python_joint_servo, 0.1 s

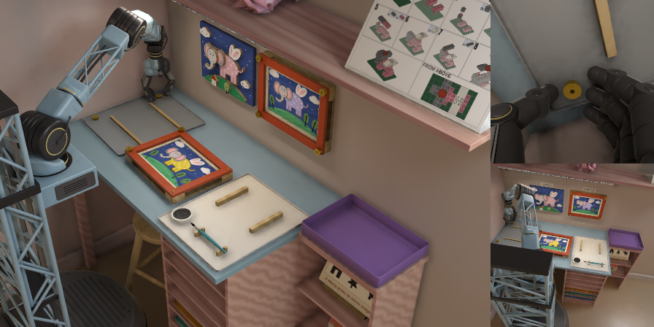R joints -19 64 28 65 -29 57 -106, 783 467 31, 0 2 -100, -90 43 1, 36, tips 0 -31 176, 30 28 178, 0 28 178, -30 28 178. Torso joints 474. Base. Camera -567 -1776 1482, 52 63 -58, 77 -64 0
arm.servo_j([-0.328, 1.111, 0.482, 1.130, -0.499, 0.999, -1.857])
arm.gripper.move(0.036)
arm.move_thumb(0.000, -0.031, 0.176)
arm.move_index(0.030, 0.028, 0.178)
arm.move_middle(0.000, 0.028, 0.178)
arm.move_ring(-0.030, 0.028, 0.178)
torso.move(0.474)
base.move(0.000, 0.000, 0.000)

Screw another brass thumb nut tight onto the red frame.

arm.servo_j([-0.328, 1.115, 0.480, 1.129, -0.500, 0.995, -1.856])
arm.move_middle(0.000, 0.029, 0.178)
